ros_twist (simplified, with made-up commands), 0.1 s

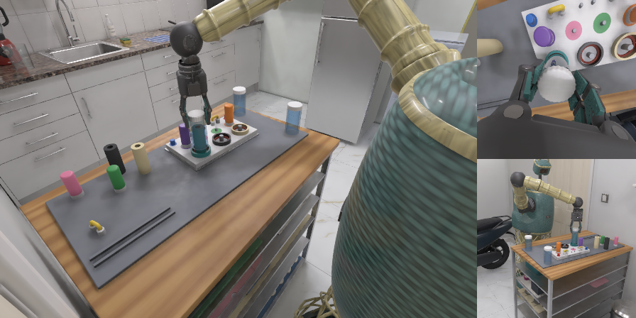R 700 -116 168, 0 0 -100, -63 -78 0, 54. Base. Camera 168 403 546, 47 -65 -60, -82 -57 -2

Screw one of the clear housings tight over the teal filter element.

twist: {linear: {x: 0.000, y: 0.000, z: 0.000}, angular: {x: 0.00, y: 0.00, z: 0.00}}
gripper: {position: 0.044}
cmd_vel: {linear: {x: 0.000, y: 0.000}, angular: {z: 0.00}}
